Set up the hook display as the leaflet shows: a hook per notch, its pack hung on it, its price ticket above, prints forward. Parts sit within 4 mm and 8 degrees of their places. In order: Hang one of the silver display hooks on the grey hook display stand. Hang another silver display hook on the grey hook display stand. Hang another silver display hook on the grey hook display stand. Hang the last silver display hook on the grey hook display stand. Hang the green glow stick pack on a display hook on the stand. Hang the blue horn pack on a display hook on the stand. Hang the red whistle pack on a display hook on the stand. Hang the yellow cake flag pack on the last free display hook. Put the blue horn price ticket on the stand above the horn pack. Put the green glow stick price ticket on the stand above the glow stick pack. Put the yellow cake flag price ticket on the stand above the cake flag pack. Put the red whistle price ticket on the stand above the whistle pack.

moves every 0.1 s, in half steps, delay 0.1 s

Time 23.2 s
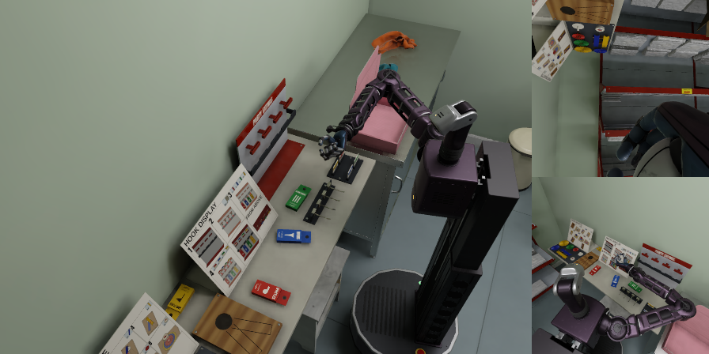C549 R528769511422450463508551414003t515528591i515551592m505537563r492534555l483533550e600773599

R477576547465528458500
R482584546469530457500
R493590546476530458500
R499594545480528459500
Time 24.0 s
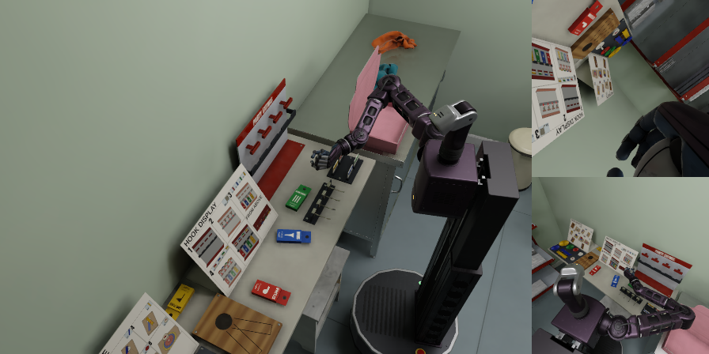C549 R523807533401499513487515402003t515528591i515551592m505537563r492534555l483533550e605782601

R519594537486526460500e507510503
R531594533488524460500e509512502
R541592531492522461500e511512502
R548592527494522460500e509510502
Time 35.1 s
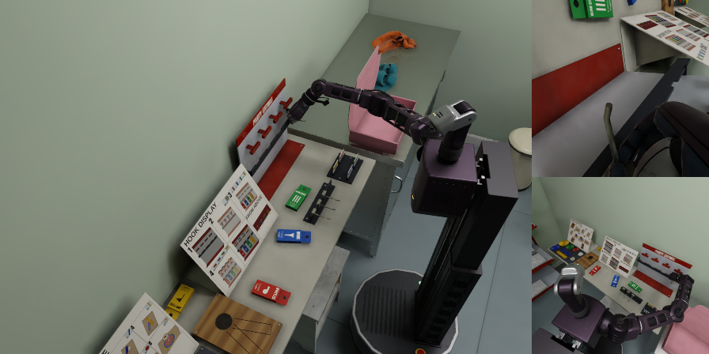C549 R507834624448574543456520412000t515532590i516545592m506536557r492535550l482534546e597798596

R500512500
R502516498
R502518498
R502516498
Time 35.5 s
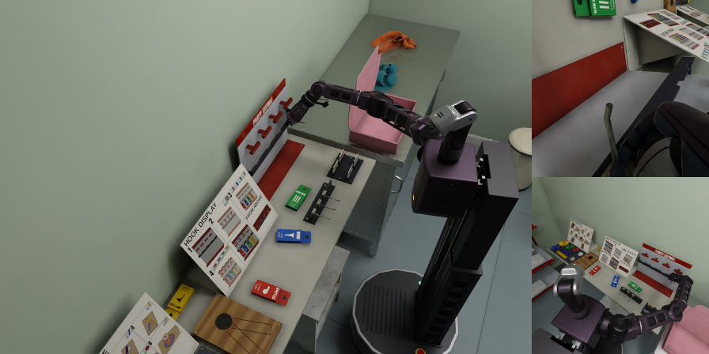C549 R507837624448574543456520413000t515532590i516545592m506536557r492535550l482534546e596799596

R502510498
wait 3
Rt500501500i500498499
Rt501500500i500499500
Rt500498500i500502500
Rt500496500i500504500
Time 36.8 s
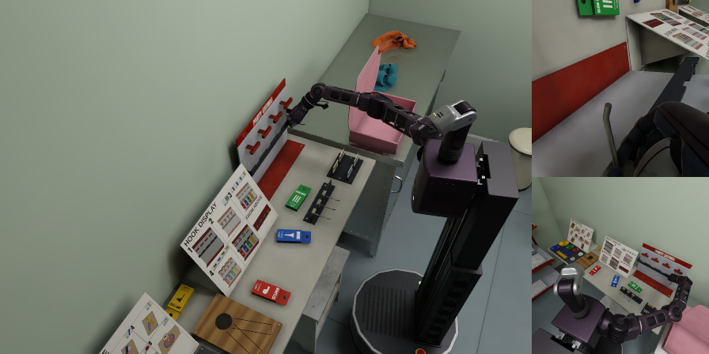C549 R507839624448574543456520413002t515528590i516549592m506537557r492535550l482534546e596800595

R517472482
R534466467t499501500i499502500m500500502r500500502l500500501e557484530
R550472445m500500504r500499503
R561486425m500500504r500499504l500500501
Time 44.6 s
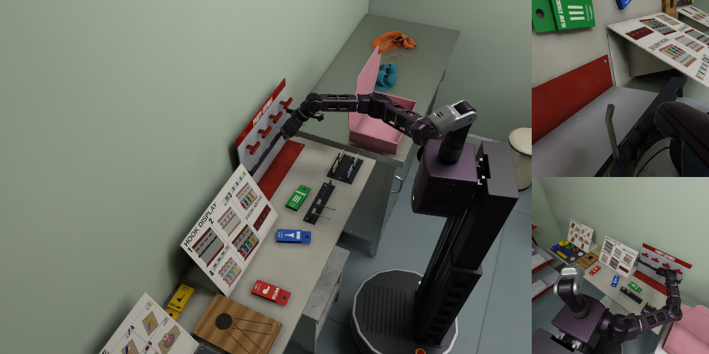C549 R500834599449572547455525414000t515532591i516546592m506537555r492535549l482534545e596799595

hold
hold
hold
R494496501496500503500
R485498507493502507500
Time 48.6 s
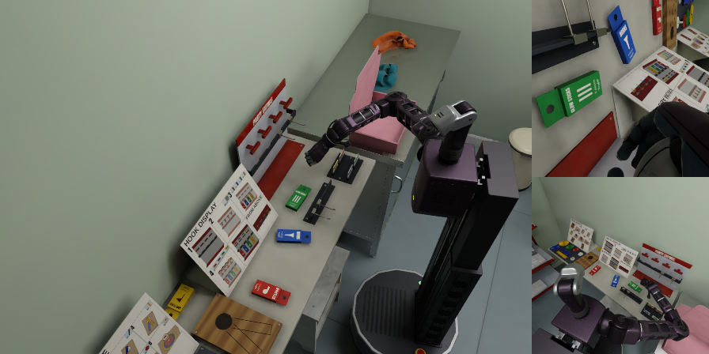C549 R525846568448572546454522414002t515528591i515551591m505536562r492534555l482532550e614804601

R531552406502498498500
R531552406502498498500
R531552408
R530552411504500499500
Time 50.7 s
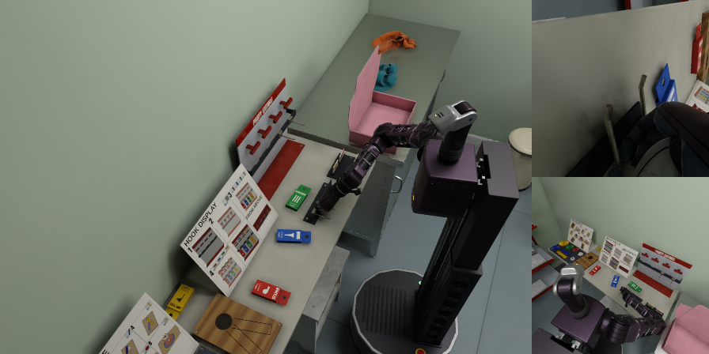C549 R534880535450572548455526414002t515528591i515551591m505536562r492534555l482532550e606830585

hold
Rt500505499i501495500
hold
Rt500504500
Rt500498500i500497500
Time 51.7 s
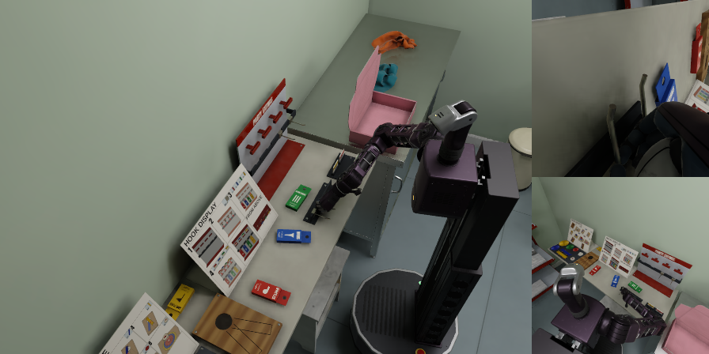C549 R534880535449572548455526414000t514532590i516546591m505536560r492534554l482532549e606830585

R500492498r500500498l500500498
R502488498t501504499i501497498m500500497r500500498
R502486498l500501499
R500488498
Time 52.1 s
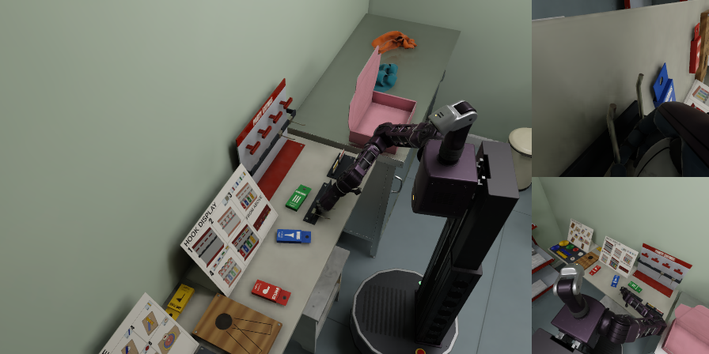C549 R534879535449572548455526414000t514532590i516546592m505536557r492534551l482532546e606830585

R500492498m500501499r500501499l500501499
hold
hold
hold
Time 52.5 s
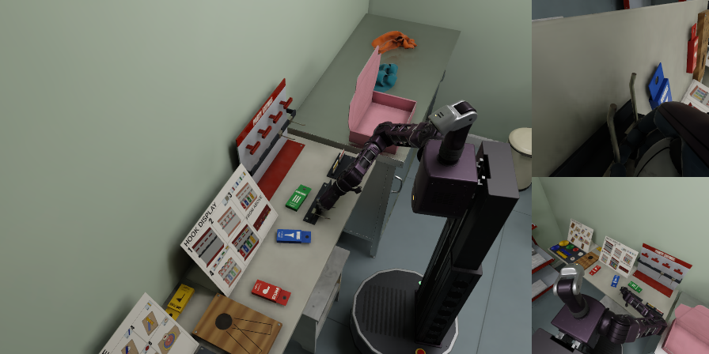C549 R534877535449572548455526414000t515533590i516546592m505537555r492534550l482534545e606829585

R502480498r500501499l500501499
R500460498
R491440508
R478428521500500500500
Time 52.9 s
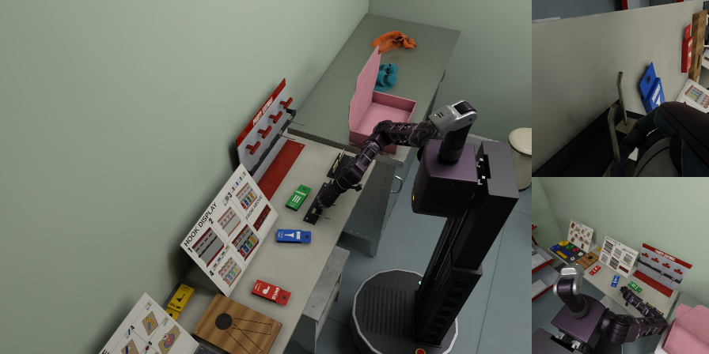C549 R534872535449572548455526414000t515533590i516546592m505537555r492535549l482535544e605828586

R459430541498500500500
R444436556
R437440565498500502500
R435440566498500502500t500502499
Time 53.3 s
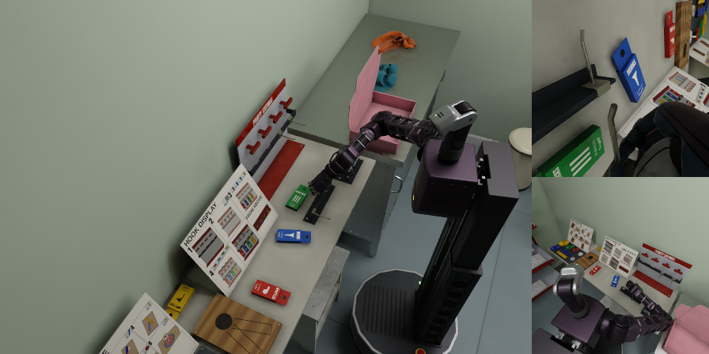C549 R524858545449572547455525414000t515533590i516546592m505537555r492535549l482535544e602819591

R437440565496500503500
R437438565t500503498
R437440565498500502500
R437442563498500502500t501503499
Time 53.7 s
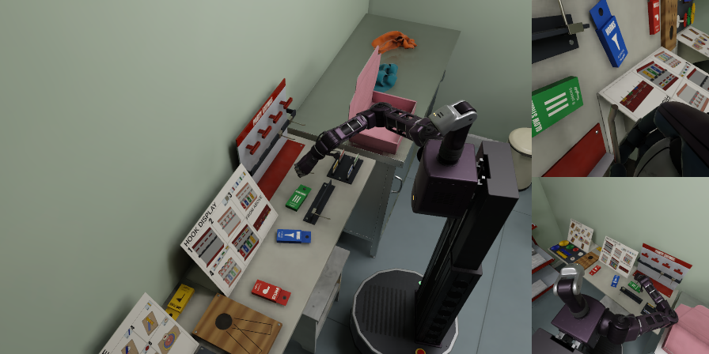C549 R511845559448572546455523414000t514532590i516546591m505537555r492535549l482535544e599809594

R437446561498500502500
R438454557498500502500
R440470546
R444482537
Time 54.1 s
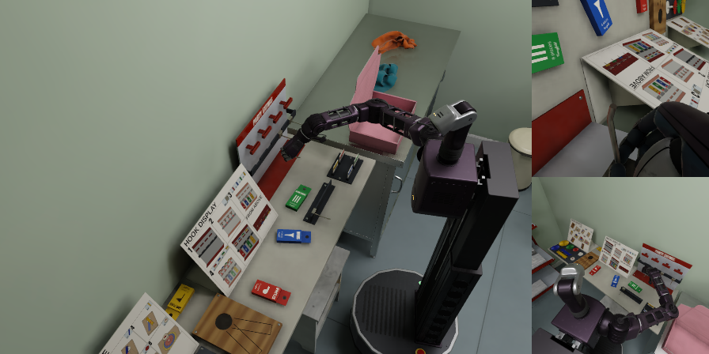C549 R498835572447572545455521413000t515532590i516546591m505537555r492535549l482535544e593803593

R454492525500500502500
R465498517
R483500507
R496498501
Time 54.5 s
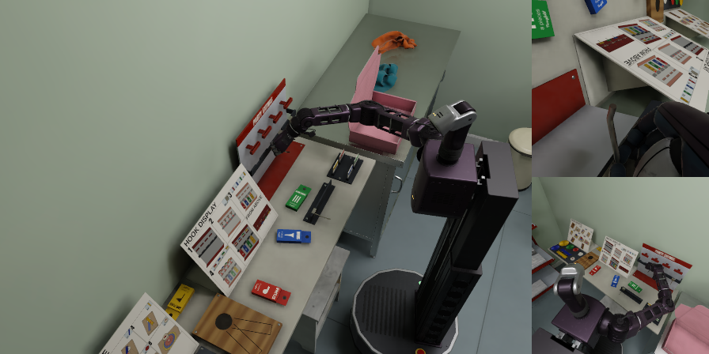C549 R488834577447572544455520413000t515532590i516546591m505537555r492535549l482535544e586802588

hold
hold
hold
R493498503500502500500
R483498509500502502500
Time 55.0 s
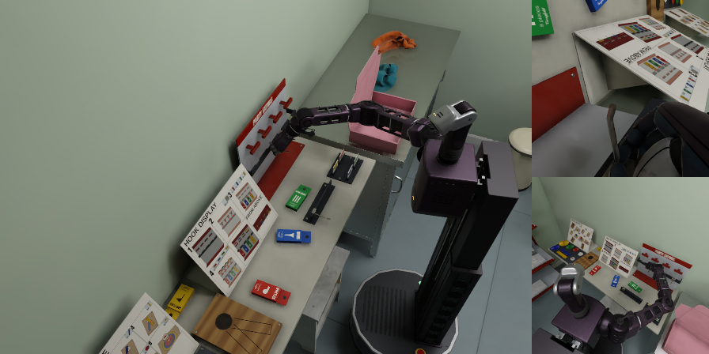C549 R488834577446572544455520413000t515532590i516546591m505537555r492535549l482535544e585802588

R482498510500502502500
R485500505
R490502502
R496508501
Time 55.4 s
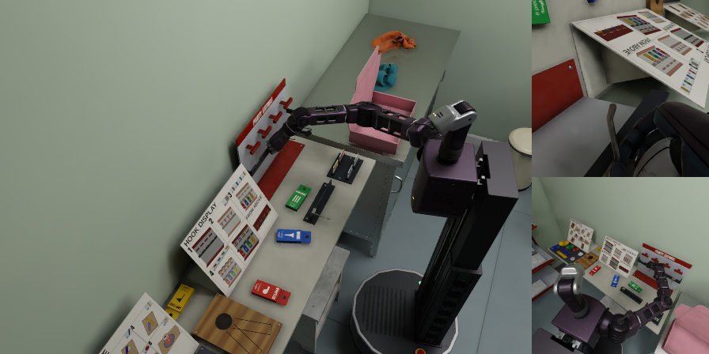C549 R484834579447572545454520414000t515532590i516546591m505537555r492535549l482535544e582801586

R500512498
R502516498
R502518498
R502516498
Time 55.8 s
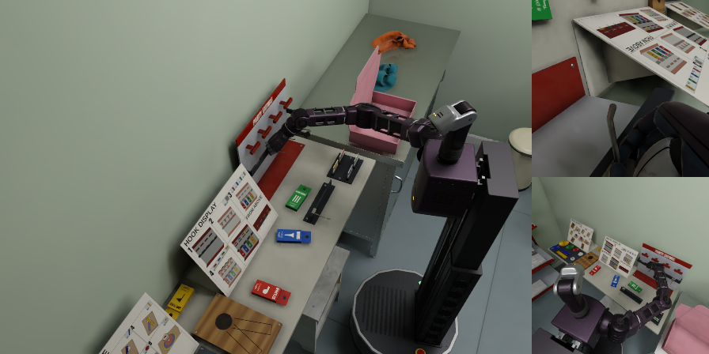C549 R484837580447571545454520414000t515532590i516546591m505537555r492535549l482535544e582802585

R502508498
hold
R504500497
hold
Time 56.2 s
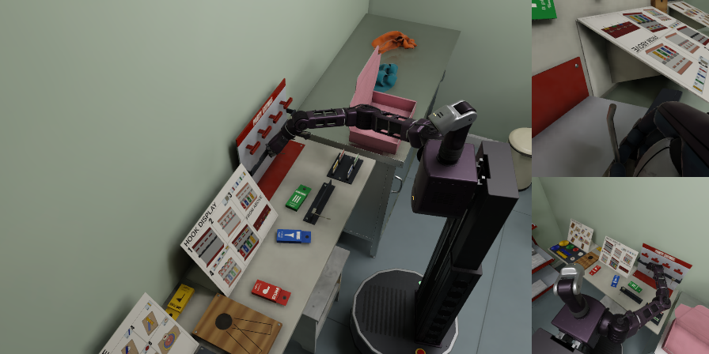C549 R484839580446571545454520414000t515532590i516546591m505537555r492535549l482535544e582804584

hold
R502498498t500502499i500498499
Rt500501500i500499500
Rt500498500i500502500
Rt500497500i500503500
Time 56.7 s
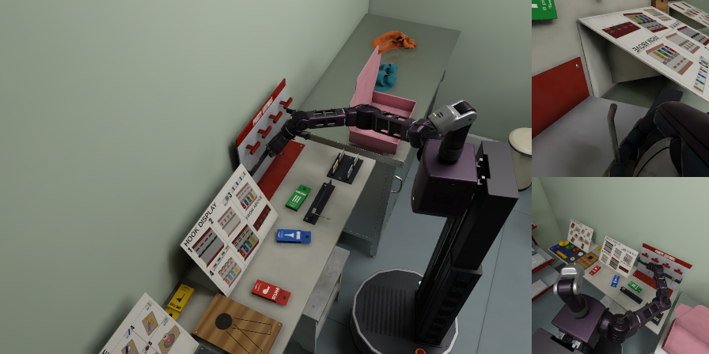C549 R484839580447571545454520414000t515532590i516546592m505537555r492535549l482535544e582804584

Rt500497500
hold
Rt500499500
hold
R509488492
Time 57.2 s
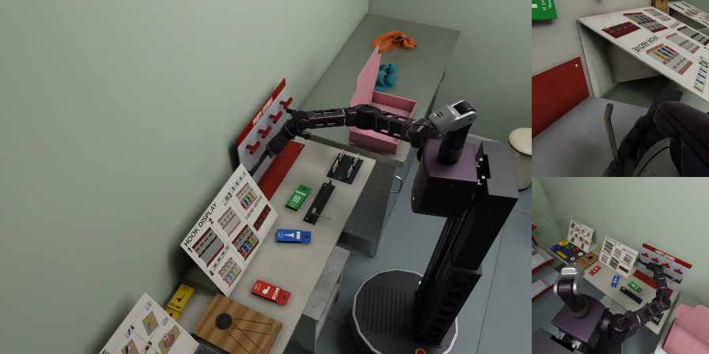C549 R484839580447571545454520414002t515529590i516549592m505537555r492535549l482535544e582804584

R519472484i500501500m500500502r500500501l500500501e516482519
R541466472m500499504l500499503e535484532
R566472463i499501500m500500505r500500502
R585488453m500500504l500500502
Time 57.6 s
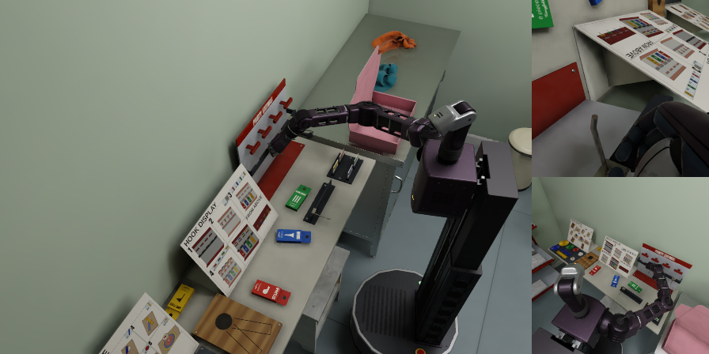C549 R488835577446571545453520414002t515529590i516550592m505537557r492535550l482534545e585801588

R593502443m500500503r500498503l500500501
R586520430500500498500r500498503l500500501
R572538419l500500501
R556552412501500496500r500500503l501499503
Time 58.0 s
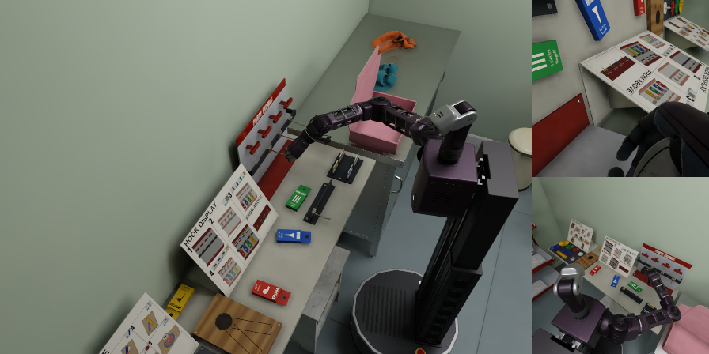C549 R505835566446571546453520414002t515529590i515550592m505536561r492534553l482534548e597803595

R548558411l501499502
R546562410503498495500
R548562409
R548560409502500498500
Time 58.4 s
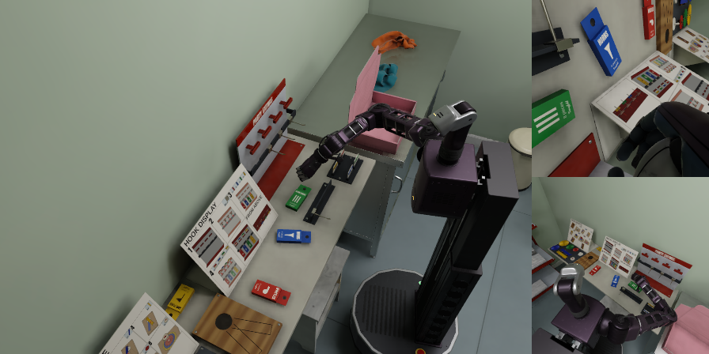C549 R516847548448572546454522414002t515529590i515550592m505536562r492534556l482533550e597811592

R546560410502500498500m500500501
R544560412504500497500
R543560416504498497500
R533558430
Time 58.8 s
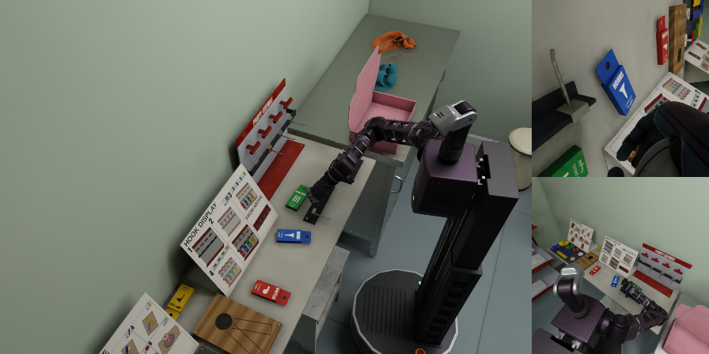C549 R525860530449572547454524414002t515529590i515550592m505536562r492534556l482533550e594823584

R520558455502500498500
R506558480e502522481
R494554501
R489546508
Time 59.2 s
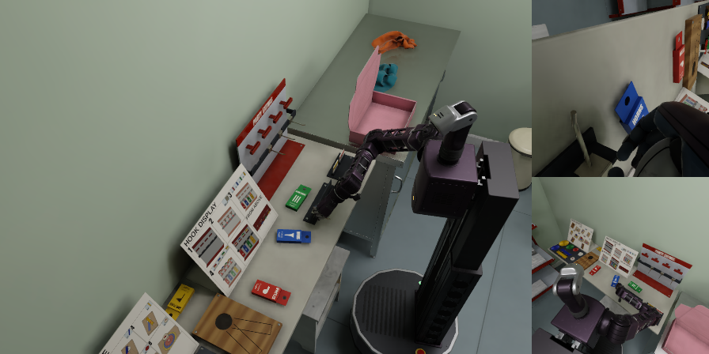C549 R530872521450572548455526415002t515529590i515550592m505536562r492534556l482533550e594831577

R492534510
R495520505
hold
hold
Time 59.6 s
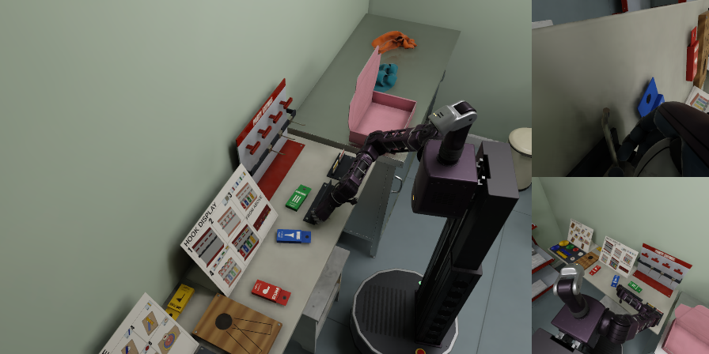C549 R528880523450572548455526415002t515529590i515550592m505536562r492534556l482533550e595833576

hold
R500500500
R498500502500498502500
hold
R498500500
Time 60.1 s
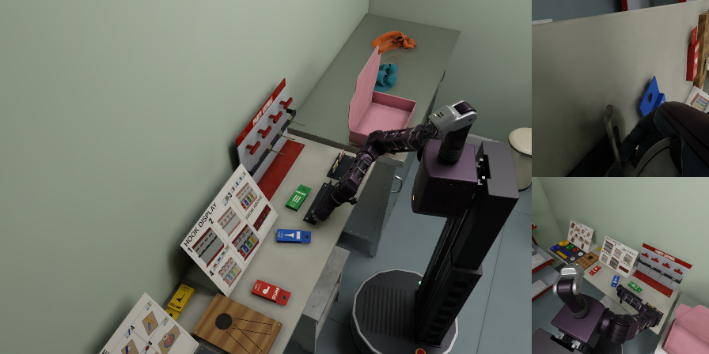C549 R528880523449572548456526414002t515529590i515550592m505536562r492534556l482533550e596832576

hold
hold
Rt500505500i501495500
hold
Ri501495500
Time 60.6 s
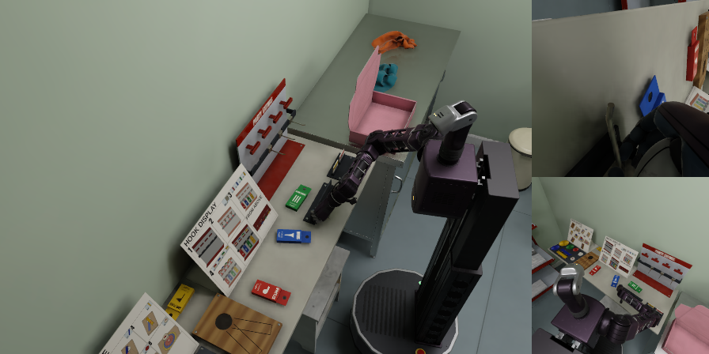C549 R528880523449572548456526414001t515530590i515549592m505536562r492534556l482533550e596832577

Rt500499500i500499499
Rt500501499i500497498m500500499r500500499l500500499
Rt500502498i500496497m500500497r500500497l500500498
Ri500497498
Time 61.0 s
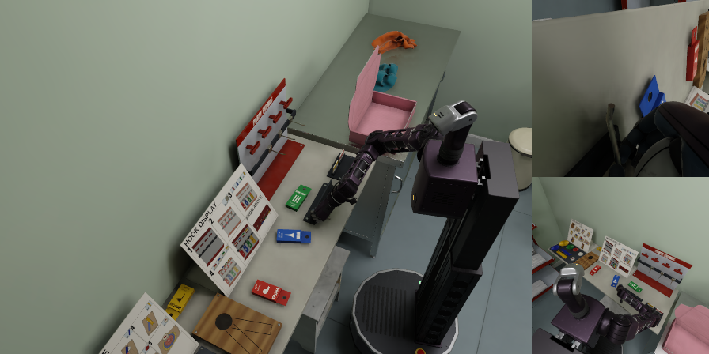C549 R528880523449572548456526414000t515531590i516546592m505536562r492534556l482533550e596832577

Rt500502499i500498499m500500497l500500498
R500498498r500500498l500500498
R500496498m500500498
R502492498r499501499l500501499
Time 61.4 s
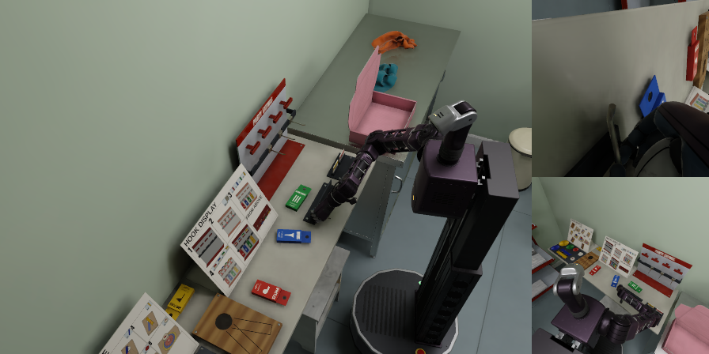C549 R528880523449572548456526414000t515532590i516546591m505536559r492533553l482533547e596832577

R502486498
R502484498
hold
R500496498
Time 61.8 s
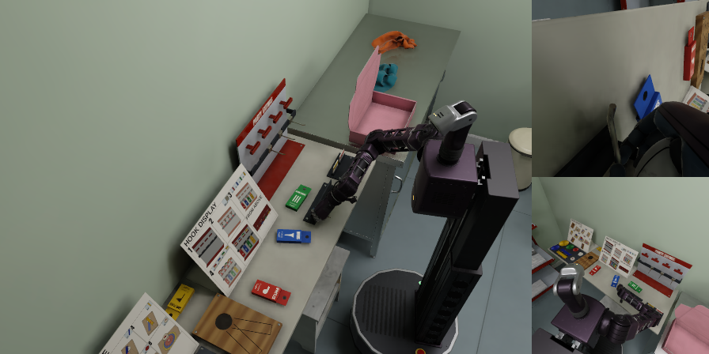C549 R528878523449572548456526414000t515532590i516546591m505536558r491534551l482534546e595832577

hold
hold
hold
R502480498
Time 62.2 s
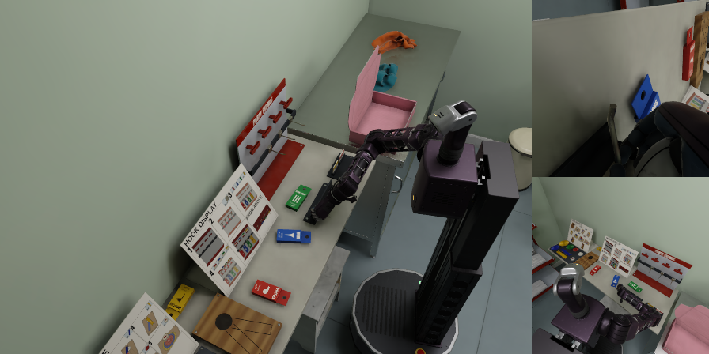C549 R528877523449572548456526414000t515532590i516546591m505536558r491534551l482534546e595831577

R500460498
R491440504
R478430514
R457430529
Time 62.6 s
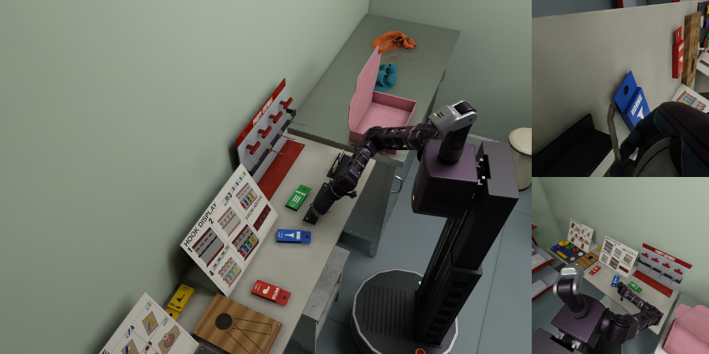C549 R526868524449571548456526414000t515532590i516546591m505536558r491534551l482534546e594829579

R436436539
R425438545
R424438547
R426440549
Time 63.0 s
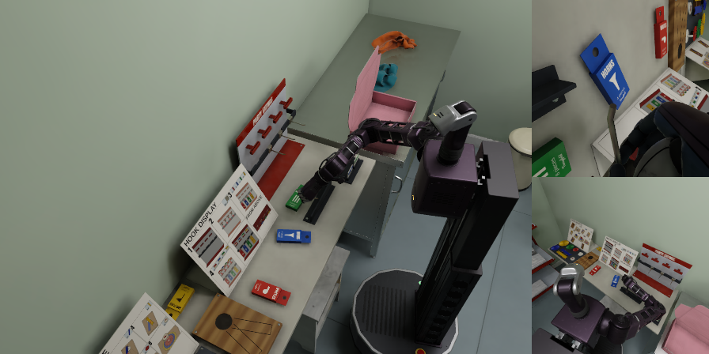C549 R513855533449572548456526414000t515532590i516546591m505536558r491534551l482534546e588819582

R428440549
R428440547t500503499m500501499r500501499
R427440545498500500500i500497499l500500499
R427446545m500501499r500501498
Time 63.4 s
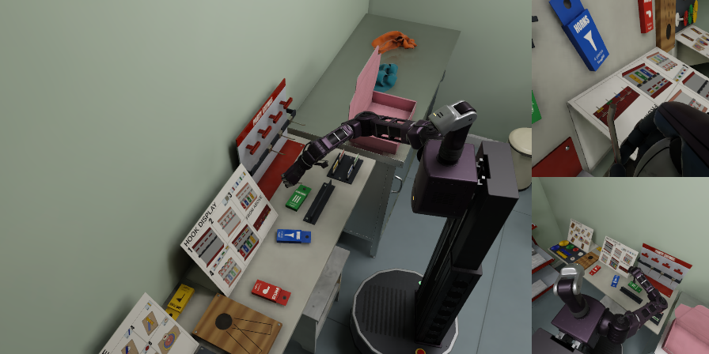C549 R497843543449572548456526414000t515532590i516546591m505537557r491535551l482534546e582810582

R433456542t501503498m500500499
R438470537t501504498m500500499l501500499
R443482530m500500499r500500499
R454492523
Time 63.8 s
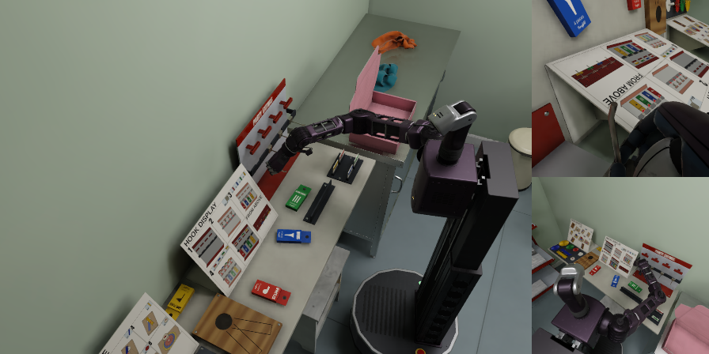C549 R483835552450573547456525414000t515532590i516546592m505537556r491535550l482534545e575803578

R467498517
R483500507
R494498501t500502499
hold
